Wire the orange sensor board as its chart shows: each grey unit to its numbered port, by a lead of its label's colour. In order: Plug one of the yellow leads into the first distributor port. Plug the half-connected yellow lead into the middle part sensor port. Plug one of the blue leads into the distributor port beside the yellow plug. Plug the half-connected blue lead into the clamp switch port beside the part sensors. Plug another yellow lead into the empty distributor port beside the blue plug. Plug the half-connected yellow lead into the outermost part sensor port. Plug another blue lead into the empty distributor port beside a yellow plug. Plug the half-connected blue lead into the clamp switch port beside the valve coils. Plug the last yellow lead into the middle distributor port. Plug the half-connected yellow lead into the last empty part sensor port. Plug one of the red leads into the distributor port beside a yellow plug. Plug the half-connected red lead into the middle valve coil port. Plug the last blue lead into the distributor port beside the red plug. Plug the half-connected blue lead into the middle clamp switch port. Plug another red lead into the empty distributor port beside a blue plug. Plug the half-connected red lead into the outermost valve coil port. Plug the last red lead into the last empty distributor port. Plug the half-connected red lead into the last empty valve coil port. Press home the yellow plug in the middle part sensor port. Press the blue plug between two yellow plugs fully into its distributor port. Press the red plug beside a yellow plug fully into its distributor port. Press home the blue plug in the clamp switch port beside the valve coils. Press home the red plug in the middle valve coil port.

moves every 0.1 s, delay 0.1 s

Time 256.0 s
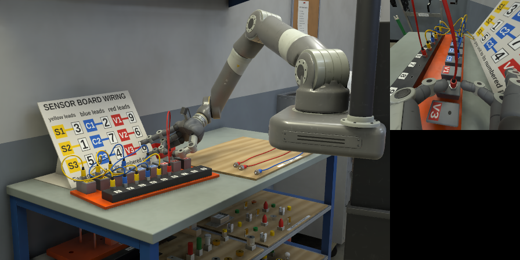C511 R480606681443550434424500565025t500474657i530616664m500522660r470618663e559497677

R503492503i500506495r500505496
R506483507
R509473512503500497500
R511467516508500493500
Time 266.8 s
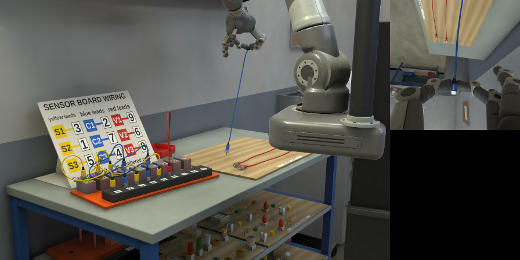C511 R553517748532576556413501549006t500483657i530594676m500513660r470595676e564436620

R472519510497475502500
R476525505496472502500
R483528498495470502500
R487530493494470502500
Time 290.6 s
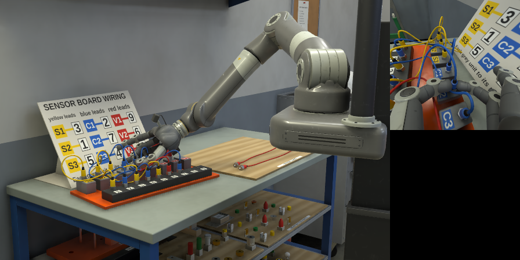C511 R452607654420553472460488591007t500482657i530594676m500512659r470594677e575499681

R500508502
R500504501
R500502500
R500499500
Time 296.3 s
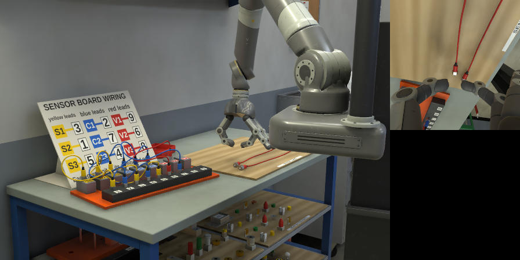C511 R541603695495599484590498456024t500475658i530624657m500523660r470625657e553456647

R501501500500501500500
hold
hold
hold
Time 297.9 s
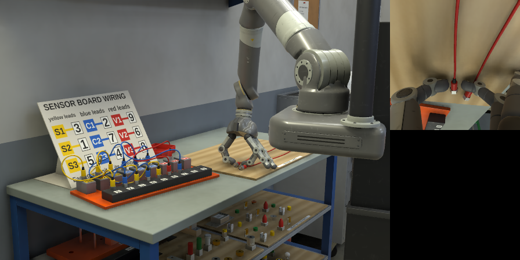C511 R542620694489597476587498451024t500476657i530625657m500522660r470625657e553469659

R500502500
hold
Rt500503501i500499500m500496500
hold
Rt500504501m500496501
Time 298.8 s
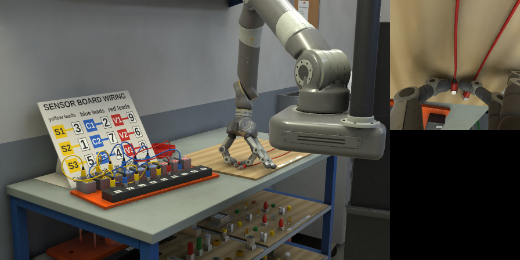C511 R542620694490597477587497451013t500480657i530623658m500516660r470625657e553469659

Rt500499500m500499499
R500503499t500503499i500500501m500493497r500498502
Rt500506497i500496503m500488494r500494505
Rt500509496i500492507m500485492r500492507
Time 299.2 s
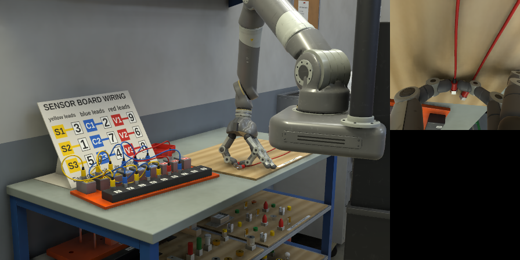C511 R542620694490597477587497451010t500481657i530624658m500514660r470625657e552469659

R500499499i500493506r500492506
R500496499i500493506m500486492r500492506
R500490500t500509496i500489508r500492506
R500486500i500489508r500492505
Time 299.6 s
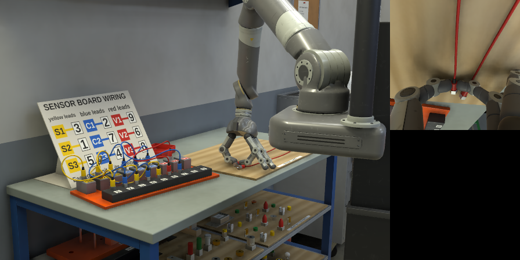C511 R542619694490597476587497451007t500482657i530620661m500512659r470615665e552468659

R500482500t500507497i500493505m500488494r500492505
R500481500t500504498m500492496r500493504
R500484500m500494497r500493504
R500489500t500504498r500494503e505493497
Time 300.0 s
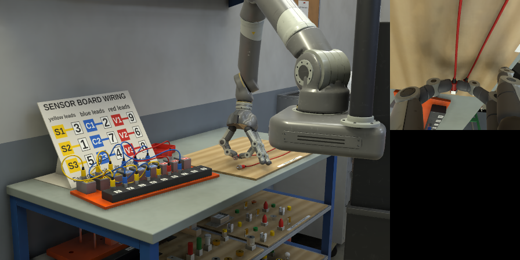C511 R542612694489597477587498451007t500482657i530605672m500512659r470605671e554463655

R500495500r500495502
Rr500496502
R500500500r500496502
hold
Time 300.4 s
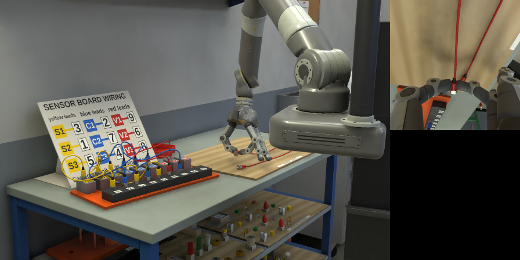C511 R542609694489597477587498451008t500482658i530605672m500513660r470598675e555461654

hold
hold
R499494502498493501500
R499487503497485502500
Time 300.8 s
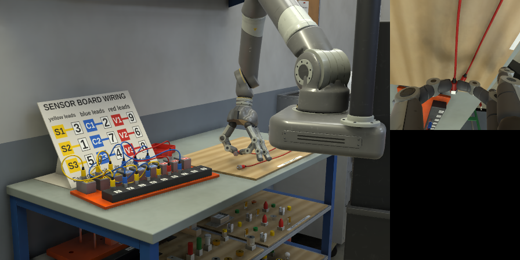C511 R542609694489597476587498451008t500482658i530605672m500513660r470596676e555461654

R499480505495476502500m500492496r500499500
R497474506493468502500t500505497m500491495
R496469507491462501500t500506497m500490495
R496466508490458500500t500507496m500488494
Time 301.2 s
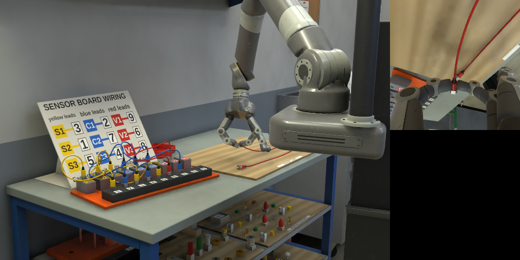C511 R542601696496594467599498484008t500482658i530605672m500512660r470594676e556461654

R496464508489457498500t500508496m500487493
R496464508489457496500t500509495m500486492
R496464509490457495500
R497463509491457494500t500510495m500485492
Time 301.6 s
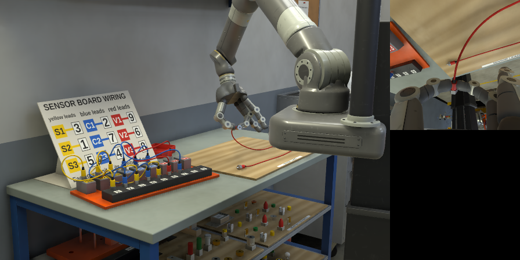C511 R541585700522589460589499546007t500482657i530605672m500512659r470595676e552463654

R499462510493456493500e486496486
R499461511494456492500e489490481
R501459512496457491500
R502457513498456491500
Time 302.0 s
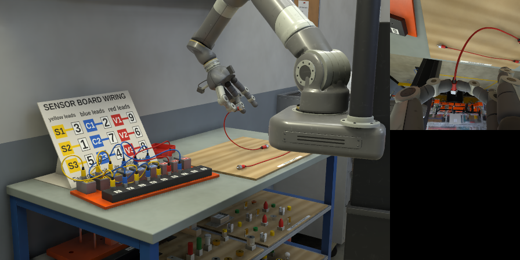C511 R541568705552582476542500591006t500482658i530605672m500512660r470595676e547460648

R501459516500456493500
R498463519500456495500
R492470523500455498500
R487476526500456501500
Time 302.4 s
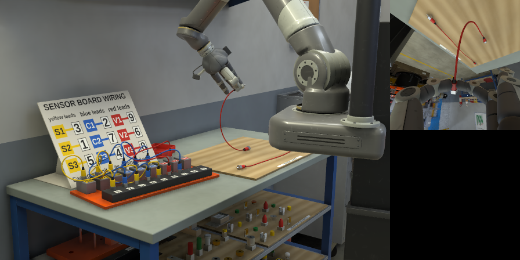C511 R542550713563576515478500597006t500482658i530605672m500512660r470595676e549449634

R482483527498456503500
R479489527496456504500
R478496522495457505500
R479501516493458505500
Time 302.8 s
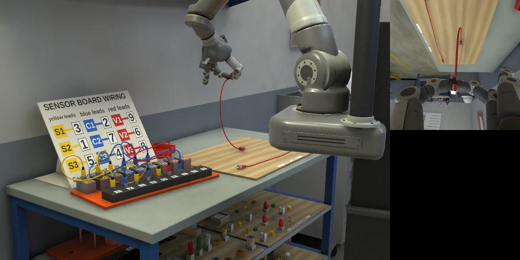C511 R534543725539579547422501563006t500482658i530605672m500512660r470595676e559440624

R483506506492461504500
R486510499492466503500e526495502
R488514494492468503500
R491516489492469502500
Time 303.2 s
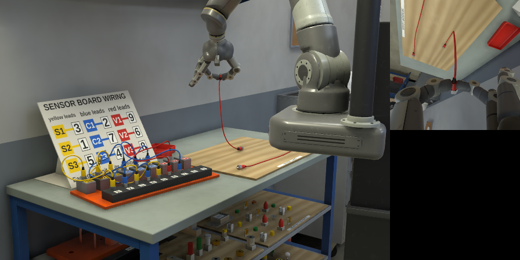C511 R525545729506586550400502510006t500482658i530605672m500512660r470595676e570437623

R492519485491470500500
R492522480491469498500
R493528475490467497500
R494531471489465496500
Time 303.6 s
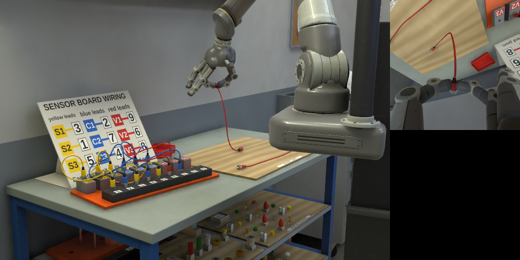C511 R521553722487592537407502463006t500482658i530605672m500512660r470595676e578437628

R494534467489462493500
R495537465490460491500
R497538464491459489500
R499538465493459488500
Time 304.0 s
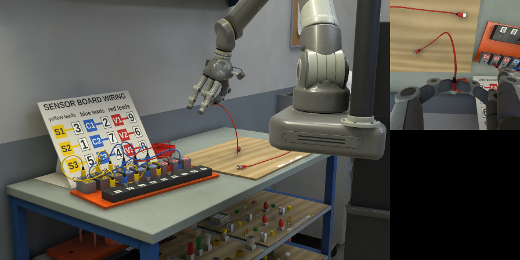C511 R519568708483598514442501418006t500482658i530605672m500512660r470595676e584443639

R502538466496458487500
R504538466498458486500
R506538466500460485500
R506536467503462484500e472511509
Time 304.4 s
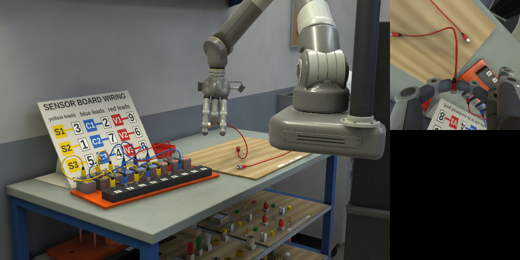C511 R520585693499600501503501400006t500482658i530605672m500512660r470595676e580449648

R502529471506468483500e465509503
R497522474509474482500e454508495
R492516475511479480500e446511491
R485510475515485478500e441519492
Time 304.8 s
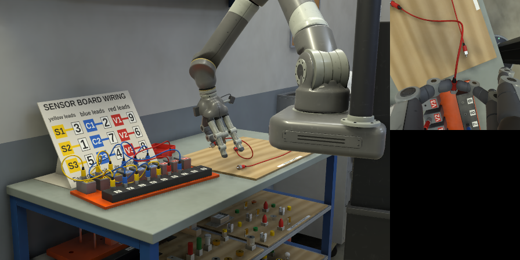C511 R522598680521597513551500414006t500482658i530605672m500512660r470595676e565454650

R480505478519490477500e436530495
R476502479521493476500e433539493
R475500480522495477500e431546488
R475500479521497480500e435546480
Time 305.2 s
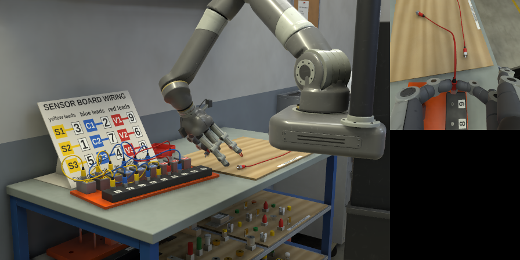C511 R515601671547579541567499426006t500482658i530605672m500512660r470595676e539465647

R477503479515498486500e446536472
R481507481509499492500
R487506487505500496500t500508496m500487493
R492505492t500507497i500502499m500489495r500499500
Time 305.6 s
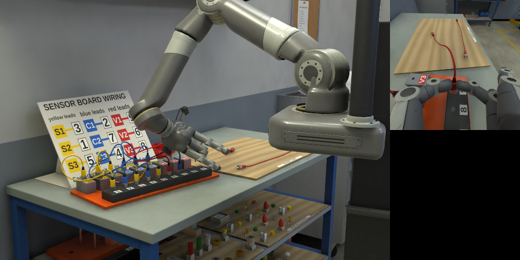C511 R505602663560556557570500428006t500482658i530605672m500512660r470595676e517481638

R495503496t500504498m500493497
R497502497
hold
R499500500r500501500
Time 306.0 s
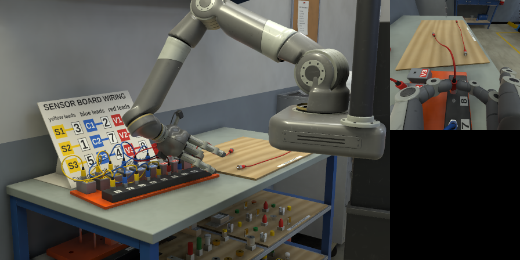C511 R502603660561554558569500428007t500482658i530607671m500512660r470593676e513484636

hold
R500500500
hold
hold
R497503496
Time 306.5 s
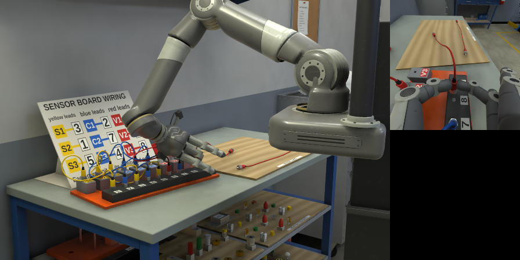C511 R502603660560554558569500428007t500482658i530607671m500512660r470595676e513484635

R494507492
R495507493
R498505497
R500504500
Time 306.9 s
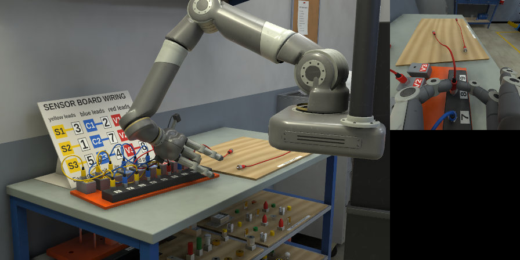C511 R500606658560554558569500428007t500482658i530607671m500512660r470595676e511486634

R499504500
R498503498
R496502496t500506498m500492496
R495502495t500507497m500490495
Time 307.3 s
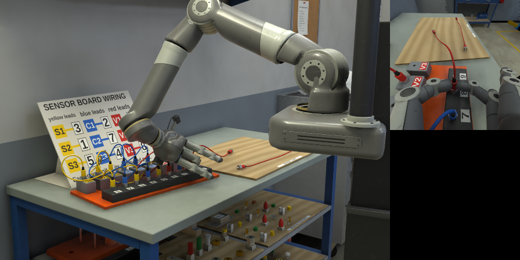C511 R500607657560555558569500428007t500482658i530607671m500512660r470595676e511487634

R495503495t500508496m500489494
R496503496t500508496m500487493
R496503497t500509495m500485492
R497503498t500510495m500484491
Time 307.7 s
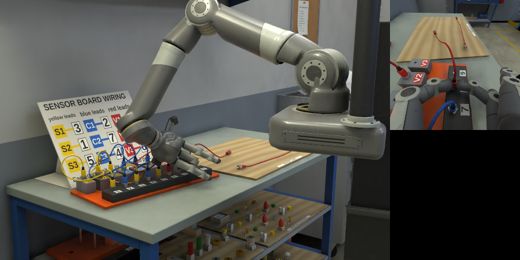C511 R498607656560555558569500428007t500482658i530607671m500512660r470595676e509488633

hold
hold
R500502500
hold
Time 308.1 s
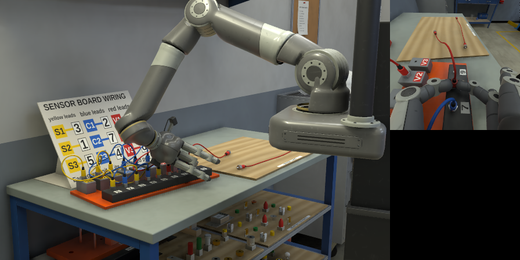C511 R498607655560554558569500428006t500483658i530607671m500512660r470595676e509488632

hold
hold
R500503501
R500505501e501505505
R501506501e500506505
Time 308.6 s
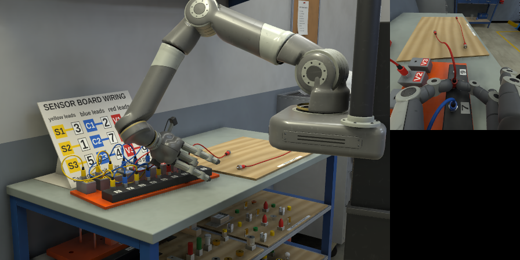C511 R498608655560554558569500428006t500483658i530607671m500512660r470595676e509489632

R501508502
R502510502
R502511503
R502511503
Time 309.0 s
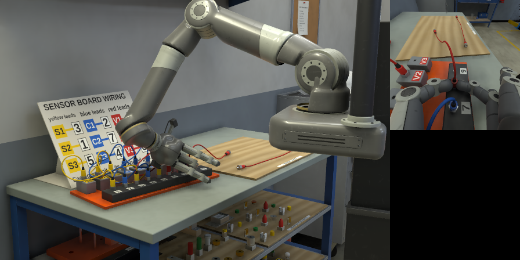C511 R498609656560555558569501428006t500483658i530607671m500513660r470595676e509490634

R502512502
hold
hold
R501508501
R500504501
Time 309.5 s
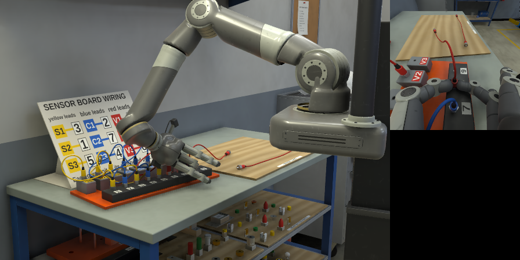C511 R498609656559556558569501428007t500483657i530607671m500513660r470595676e509490634

R500502501
R500500501
R500499501
hold
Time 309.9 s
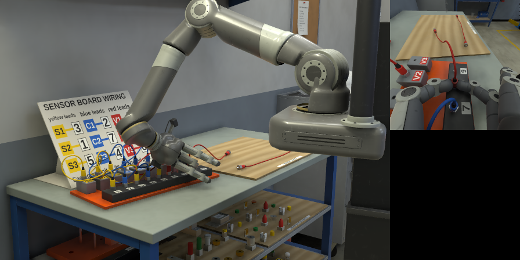C511 R498609656560556558569500428006t500483658i530607671m500513661r470595676e509489634

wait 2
Rm500482490
Rt500507496i500503498m500486492r500505498
Rt500500498i500507495m500497496r500516491
Rt500493501i500515489m500507499r500524485
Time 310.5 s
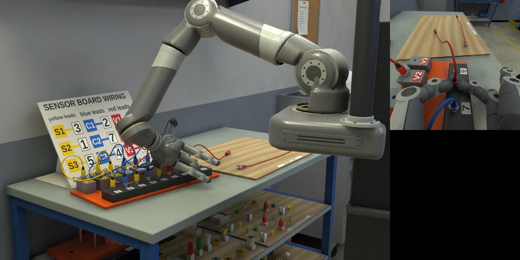C511 R498609656560555558569500428006t500483658i530608670m500513661r470596676e509489634

Rt500491501m500510499r500520486
Rt500492500m500510500r500514490
Rt500496500i500506495m500505501r500508494
Rm500501500r500505496
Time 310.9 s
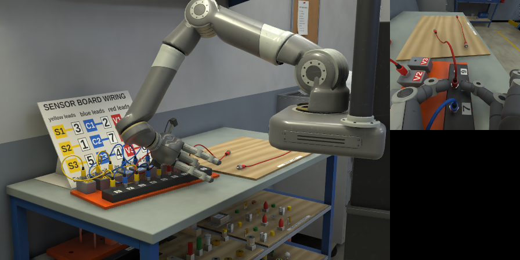C511 R498609656560555558569500428022t500476658i530621660m500521660r470620660e509489634

hold
R500494499
R499485498
R499476496500500500500
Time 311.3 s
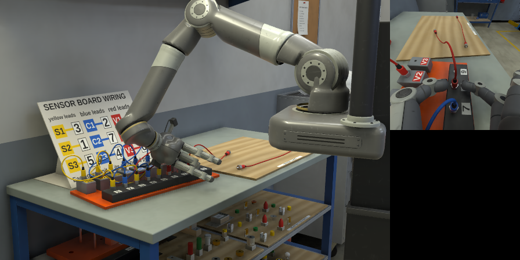C511 R498608656560555558569500428025t500475658i530625657m500523660r470625657e509489633

R501470493e511477497
R508466488498500502500
R517465483495500505500
R517465484491500509500
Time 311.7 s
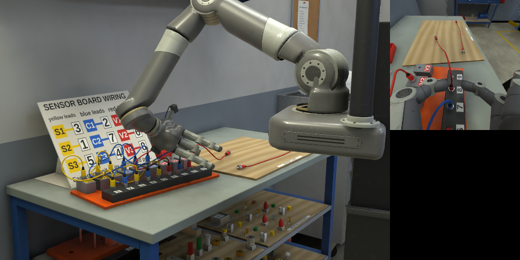C511 R499595653559557558570500428025t500475658i530625657m500523660r470625657e515478632

R510468490486501514500
R506470496483501517500
R505471500482502518500e564453498
R505472502481504518500e562455483
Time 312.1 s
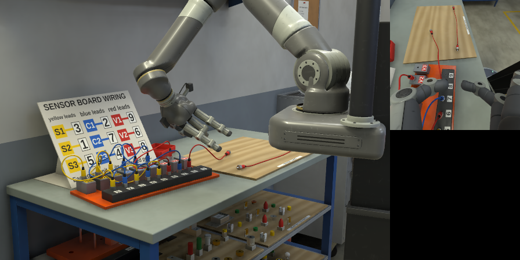C511 R503582647545576546570501429025t500475658i530625657m500523660r470625657e537457635

R503472504481505519500e559460475
R506474512483510519500e552468471
R510477522486518518500e542476472
R513481530488524517500e534485483
